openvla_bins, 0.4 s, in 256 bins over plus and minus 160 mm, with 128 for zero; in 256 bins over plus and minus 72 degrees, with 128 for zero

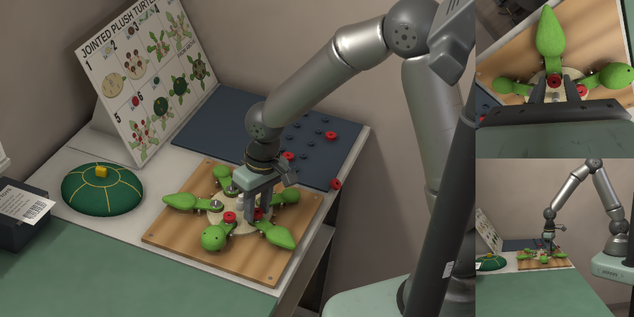R 39 108 1620, -6 79 61, -75 37 -55, 33. Base. Camera 1104, 6 -79 -61

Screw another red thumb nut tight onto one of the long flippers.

128 128 128 128 128 128 0 128 128 128
